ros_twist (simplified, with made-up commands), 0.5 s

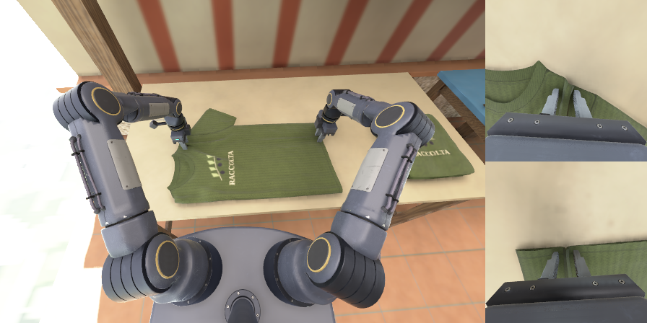R 613 -353 15, 0 0 -100, -100 -7 0, 29. L 567 267 14, 0 0 -100, 100 7 0, 29. Base. Camera 41 0 731, 52 0 -86, 1 -100 0

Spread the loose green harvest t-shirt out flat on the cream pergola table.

right_twist: {linear: {x: -0.001, y: 0.000, z: 0.002}, angular: {x: 0.00, y: 0.00, z: 0.00}}
right_gripper: {position: 0.024}
left_twist: {linear: {x: 0.000, y: 0.002, z: 0.002}, angular: {x: 0.00, y: 0.00, z: 0.00}}
left_gripper: {position: 0.023}
cmd_vel: {linear: {x: 0.000, y: 0.000}, angular: {z: 0.000}}
